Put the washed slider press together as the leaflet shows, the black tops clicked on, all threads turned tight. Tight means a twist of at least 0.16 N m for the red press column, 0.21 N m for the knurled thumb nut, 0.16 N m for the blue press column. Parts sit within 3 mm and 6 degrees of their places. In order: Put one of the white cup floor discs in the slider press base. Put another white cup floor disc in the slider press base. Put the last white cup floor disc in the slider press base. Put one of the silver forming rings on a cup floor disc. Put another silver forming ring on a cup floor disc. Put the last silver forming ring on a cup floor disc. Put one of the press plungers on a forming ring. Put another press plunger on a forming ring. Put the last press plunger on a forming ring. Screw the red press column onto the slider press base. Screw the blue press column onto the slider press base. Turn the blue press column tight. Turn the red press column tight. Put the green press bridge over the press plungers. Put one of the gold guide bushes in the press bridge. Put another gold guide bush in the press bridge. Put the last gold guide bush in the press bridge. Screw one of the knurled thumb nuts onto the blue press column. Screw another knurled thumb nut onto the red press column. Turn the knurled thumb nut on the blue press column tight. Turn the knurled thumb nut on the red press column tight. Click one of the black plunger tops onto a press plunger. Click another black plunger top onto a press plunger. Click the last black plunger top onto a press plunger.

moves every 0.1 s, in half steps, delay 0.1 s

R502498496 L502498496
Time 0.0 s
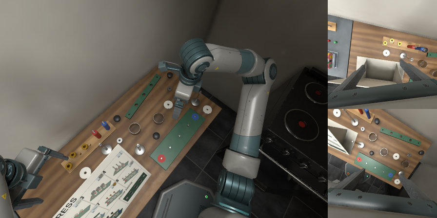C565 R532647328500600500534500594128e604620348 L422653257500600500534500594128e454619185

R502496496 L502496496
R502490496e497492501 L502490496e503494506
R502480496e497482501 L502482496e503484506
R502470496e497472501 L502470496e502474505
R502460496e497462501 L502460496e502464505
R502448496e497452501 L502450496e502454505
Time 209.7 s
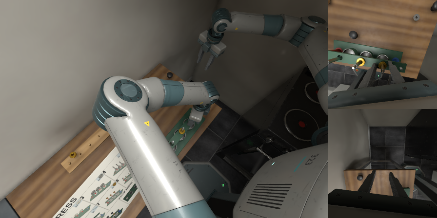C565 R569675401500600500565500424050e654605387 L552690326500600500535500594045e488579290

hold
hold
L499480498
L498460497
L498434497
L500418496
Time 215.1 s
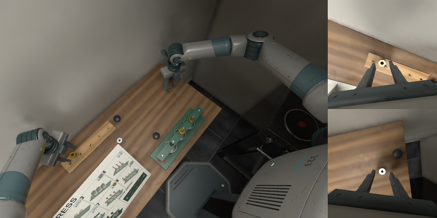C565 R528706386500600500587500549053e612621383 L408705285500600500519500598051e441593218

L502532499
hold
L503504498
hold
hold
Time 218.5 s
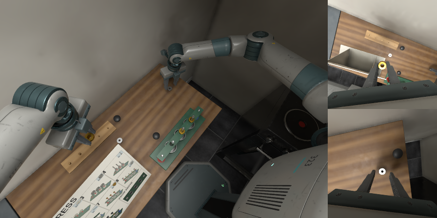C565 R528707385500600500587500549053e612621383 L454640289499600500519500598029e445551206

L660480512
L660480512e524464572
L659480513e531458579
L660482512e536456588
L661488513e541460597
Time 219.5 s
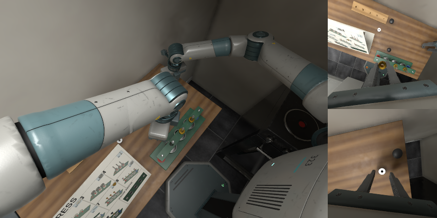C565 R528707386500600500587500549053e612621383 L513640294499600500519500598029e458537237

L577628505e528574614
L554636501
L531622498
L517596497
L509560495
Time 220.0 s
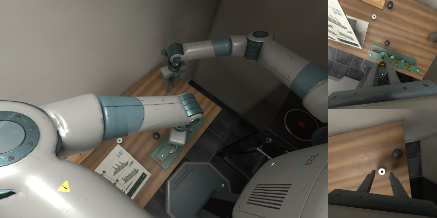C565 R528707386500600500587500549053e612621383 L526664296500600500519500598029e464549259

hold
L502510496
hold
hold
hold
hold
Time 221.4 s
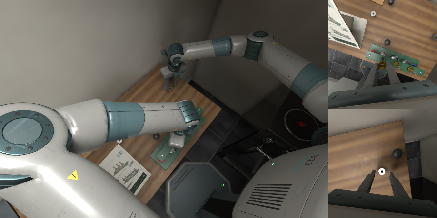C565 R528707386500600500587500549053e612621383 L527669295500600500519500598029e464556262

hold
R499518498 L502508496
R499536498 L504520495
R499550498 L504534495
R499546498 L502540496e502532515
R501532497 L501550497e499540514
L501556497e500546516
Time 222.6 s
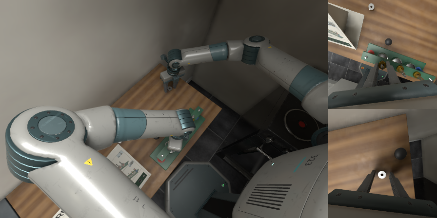C565 R528715386500600500587500549053e611625381 L527685295500600500519500598029e464569266

L499514498
L501508497
hold
hold
R499498498500500500460
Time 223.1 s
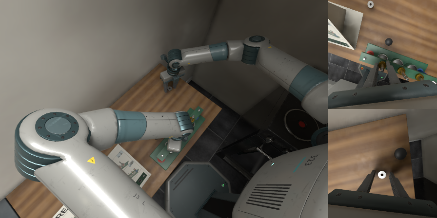C565 R528715386500600500587500549053e611625381 L527688295500600500519500598029e464572267

R499498498500500500460
R501498497500500500460
R501498497
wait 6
R500498496
hold
hold
L501502497
L501506497
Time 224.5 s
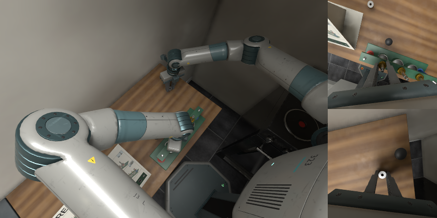C565 R528715386500600500587500549029e610625381 L527688295500600500519500598029e464572267

L501510497
L499512498500500500515
hold
L500506496
L500502496
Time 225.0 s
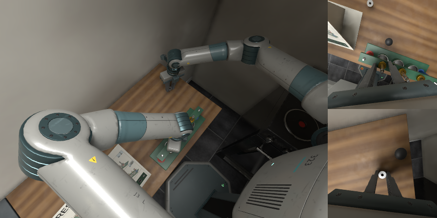C565 R528715386500600500587500549029e610625381 L527690296500600500519500598044e464573267

hold
hold
R501482497 L501480497
R505462492 L501462497
R516434476 L501438497e500444488
R533414457 L502422496
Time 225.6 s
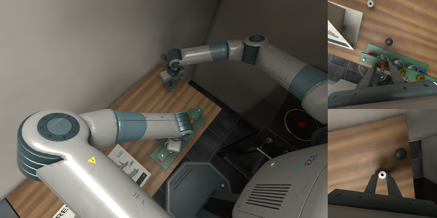C565 R528714385500600500587500549029e611624381 L526689295500600500519500598044e464572267

R551410433 L501410497
R563414418 L492406498
R572424406 L462410502
R576432401 L425416507500500500503
R577438399 L392426510e455448401
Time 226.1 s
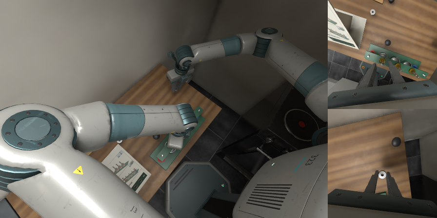C565 R537698374499600501587501549029e621618385 L525673296500600500519500598044e463558262

R578440396 L373436513e454458395
R578440396 L365444512
R580440396 L362448514
R580444396 L363454516
R578454400e521488504 L360464515501500502504
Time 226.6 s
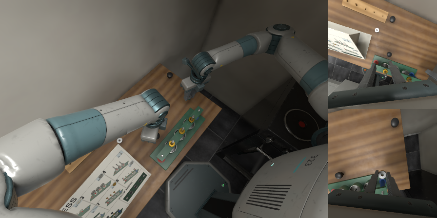C565 R551686355499600500587501549029e630615387 L502660299501600500519500598047e454550242

R565478417 L360488515
R546500440 L362516514e477532460
R527510463 L377556512e478552483
L393586512e481564500
L419614509e479596512
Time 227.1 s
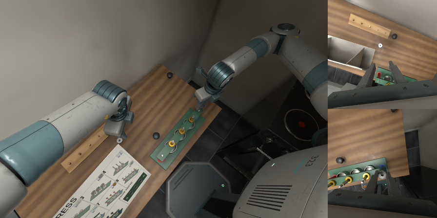C565 R563682340499600500587500549029e634615387 L476659302501600501519499598051e449554230

L439628506e479614512
L457638502
L470642501501498502500
L481646500
L490642499
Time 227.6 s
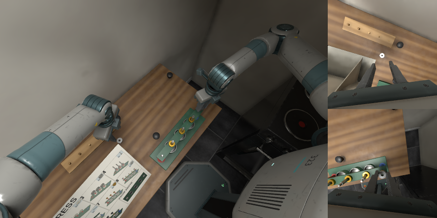C565 R563683340500600500587500549029e634615387 L463683304501600500519500598051e445573232

L496622500501500502500
L500594500
L502556499
hold
hold
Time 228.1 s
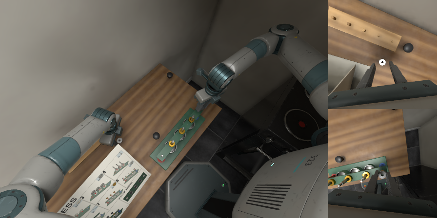C565 R563683340500600500587500549029e634615387 L461705304500600500518500598051e446588236

hold
hold
hold
hold
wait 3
R500506500 L502518499
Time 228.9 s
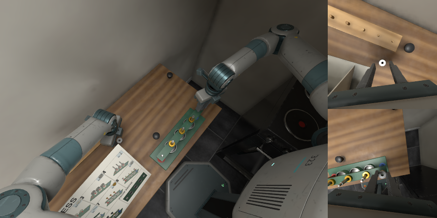C565 R563683340500600500587500549029e634615387 L461706304500600500518500598051e446589236

R500512500 L503538498
R500518500 L502552496
R500518500 L501548497
R499516498 L502534499
R499514498
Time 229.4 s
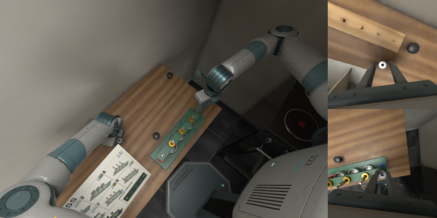C565 R563686340500600500587500549029e634616387 L461714304500600500518500598051e447593237

R501514497
R501512497
R501508497
R502504499
L501498497
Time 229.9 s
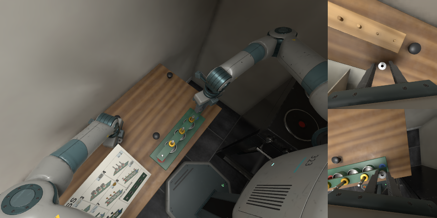C565 R563688340500600500587500549029e634618386 L461715304500600500518500598051e447595238

L501498497500500500460
L501498497500500500460
L501498497500500500460
L501498497500500500490
L502498499500500500490
L502498499500500500490
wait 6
L502498499
hold
hold
R501502497500542500500
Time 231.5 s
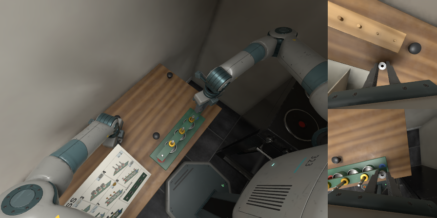C565 R563688340500600500587500549029e634618386 L461715304500600500518500598028e447595238

R501502497500586500500
R501502497500624500500
R502502499500640500500
R502502499500646500500
R502502499500648500500
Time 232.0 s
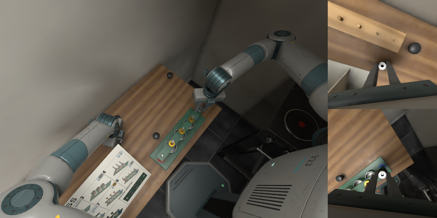C565 R563688340500600500600500499029e635621385 L461715304500600500518500598028e447595238

R502502499500648500500e503532486
R502500499500648500500
R502500499500648500500
R502500499500648500500
R502500499500648500500
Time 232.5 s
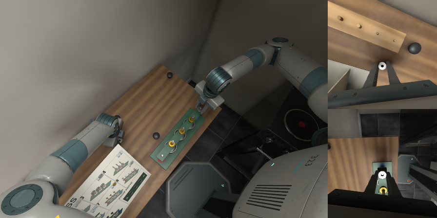C565 R563688340500600500555500417029e636628382 L461715304500600500518500598028e447595238

R501500497500648500500
R501500497500648500500
R501500497499648498500e500536481
R501500497500648500500
R501500497500646500500
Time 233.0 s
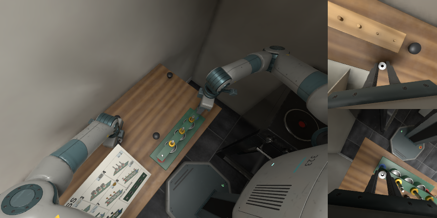C565 R563688340500600500461500408029e637635379 L461715304500600500518500598028e447595238

R501500497500646500500
R501500497500646500500
R501500497500646500500
R501500497500648500500
R501500497500648500500
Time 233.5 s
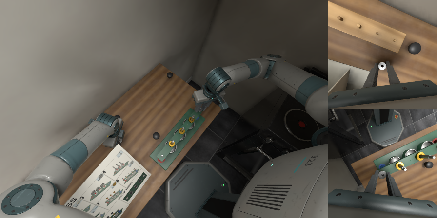C565 R563688340500600500402500482029e637643374 L461715304500600500518500598028e447595238

R501500497500640500500
R501500497500602500500
R501500497500560500500
hold
L502498499
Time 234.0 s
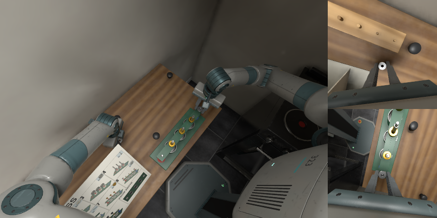C565 R563688340500600500419500559029e637652368 L461715304500600500518500598028e447595238

hold
hold
L502478499
L501456497
L501418497
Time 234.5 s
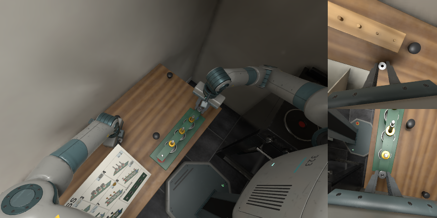C565 R563688340500600500422500562029e637652368 L461714304500600500518500598028e447595238

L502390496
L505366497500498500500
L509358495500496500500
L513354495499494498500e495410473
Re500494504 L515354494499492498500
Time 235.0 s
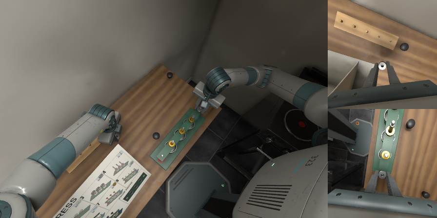C565 R563688340500600500421500562029e637652368 L462692304499600501517499598028e445583233

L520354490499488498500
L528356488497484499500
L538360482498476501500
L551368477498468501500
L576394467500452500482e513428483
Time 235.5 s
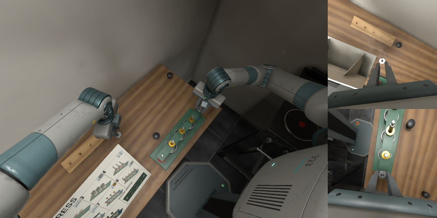C565 R563688340500600500421500562029e637651368 L467665302500600500507500600018e445565227

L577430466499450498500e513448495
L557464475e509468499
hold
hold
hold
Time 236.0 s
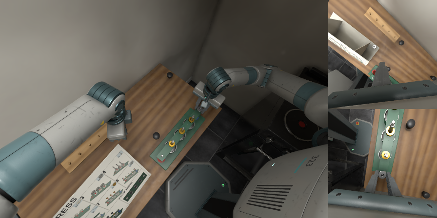C565 R563688340500600500421500562029e637651368 L477654298500600500483500599000e447555224

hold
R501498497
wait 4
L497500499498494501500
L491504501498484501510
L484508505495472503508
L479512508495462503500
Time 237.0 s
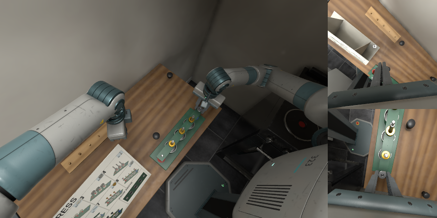C565 R563688340500600500421500562029e637651368 L477654298500600499480501598010e447555225

L476514510493454504500
L471516510490450503506
L471516510490448503500
L471516510490450503504e510506536
L472516512491450505500
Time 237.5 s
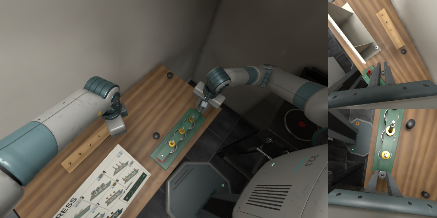C565 R563688340500600500421500562029e637651368 L472657300499600494453505588012e448556230

L472516512491450505503
L473516509491448505500
L474518506490448503504
L475518505492448502500
L477520504493450504503
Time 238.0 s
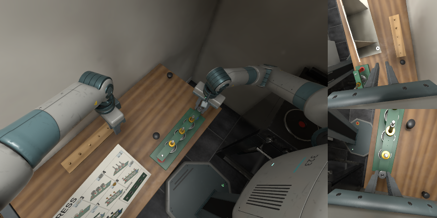C565 R563688340500600500421500562029e637651368 L466660302500599487426509566023e449557235

L479522501491450505500
L480526498491450505500
L482526497490448503500
L483528494490448503505
L485530490490450503500
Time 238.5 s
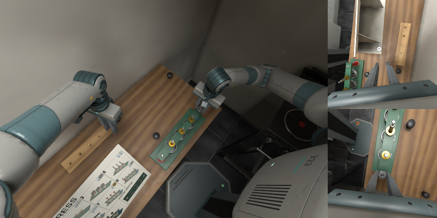C565 R563688340500600500421500562029e637651368 L462665303503598482408510537026e450561239

L486532488491450505503
L489534486491450505500e495538508
L490536483491448505500e488554495
L492540479492448502500
L494542474492448502504
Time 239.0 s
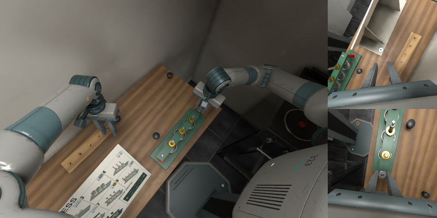C565 R563688340500600500421500562029e637651368 L460671301508597477400509503034e449567241

L497546472492450502500
L498548469491450505500
L499548468491450505500
L500548465490450503504
L502552464490448503500e492540486
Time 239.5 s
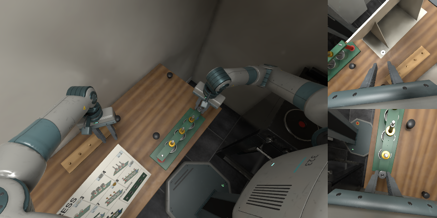C565 R563688340500600500421500562029e637651368 L458680296514596475405506468038e447574238

L504556463490450503500e492542482
L509564457492454502500e489552478
Re498500501 L514570452493462504500e487564466
L520574448497472502500e487566463
L526572450
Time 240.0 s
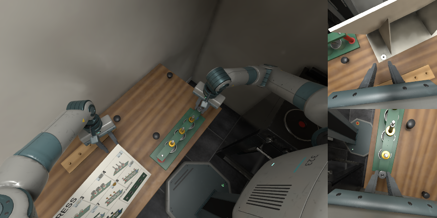C565 R563688340500600500421500562029e637651368 L459692289520595475420501440042e445582234

L526564454500492500500
L524554462
L517536474
hold
L505506492
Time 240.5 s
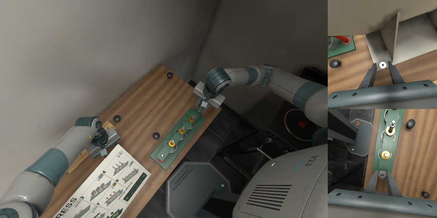C565 R563688340500600500421500562029e637651368 L464704281522594475425500434042e444591229

hold
hold
hold
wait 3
L502518499
L502536499
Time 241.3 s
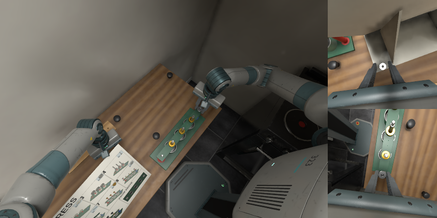C565 R563688340500600500421500562029e637651368 L464705280522595476425500434042e443591228

L502548499
L502546499
L502530499
hold
L501504497501500502500
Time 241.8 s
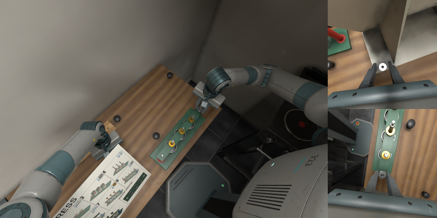C565 R563688340500600500421500562029e637651368 L464713281522594475425500434042e444596230

hold
hold
L501498497500500500460
L502498499500500500460
L502498499500500500467
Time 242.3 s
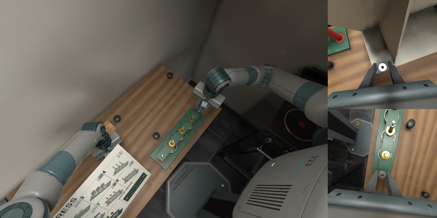C565 R563688340500600500421500562029e637651368 L464714280521595476425500434034e444597230

hold
hold
hold
L501478502
L501458509
L498428536
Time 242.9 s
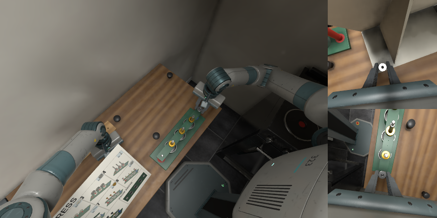C565 R563688340500600500421500562029e637651368 L464713281521595475425500434029e444597230

L497410565
L501400592
L507398603
L528396598e526450575
L550392580
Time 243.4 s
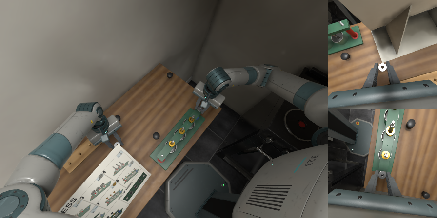C565 R563688340500600500421500562029e637651368 L464696295521595475425500434029e446589236

L579394546
L601402510
L615416474
L622428451
L624442435
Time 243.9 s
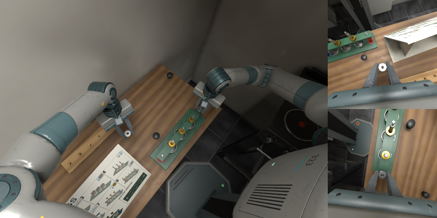C565 R563688340500600500421500562029e637651368 L480677301520595476425499434029e449576243

L627452427e502452487
L629466423e505462497
L628482422
L621518426
L606550435
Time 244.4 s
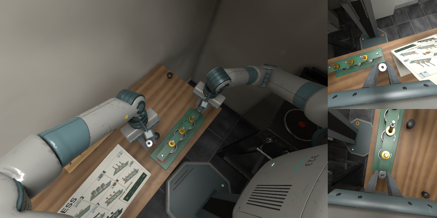C565 R563688340500600500421500562029e637651368 L505670288520595476425499434029e449567241

L576570452
L545568471499500498500
L521548485
hold
L502510496
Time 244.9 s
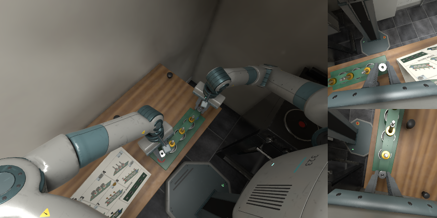C565 R563688340500600500421500562029e637651368 L516681281521594475425499434029e450574246

hold
L501500497
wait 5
L502506496
L504512495
L504518495
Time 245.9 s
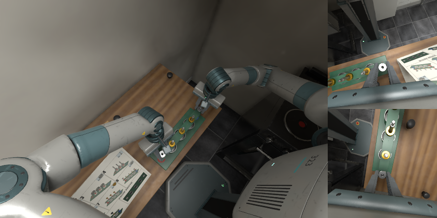C565 R563688340500600500421500562029e637651368 L517682281521594475425500434029e450575246

L504518495
L502516496
L502516496
L501514497
L501514497
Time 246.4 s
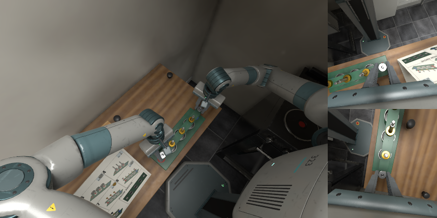C565 R563688340500600500421500562029e637651368 L517686280521594475425500434029e450577247

hold
hold
hold
L502500496500500500515
hold
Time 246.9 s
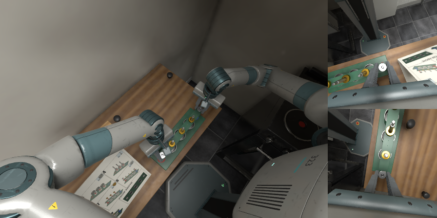C565 R563688340500600500421500562029e637651368 L517687280521595475425500434029e451579247

hold
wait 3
L499500498505500504500
L498500501510500508500
L497500502516500516500e504476507
L495500503525500522500
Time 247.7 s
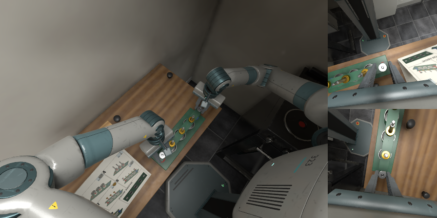C565 R563688340500600500421500562029e637651368 L517688280520595477425500434044e451578247

L495500503530500527500e502486503
L497500502532500527500e497514495
L498500504528500523500
L498500504522500517500
hold
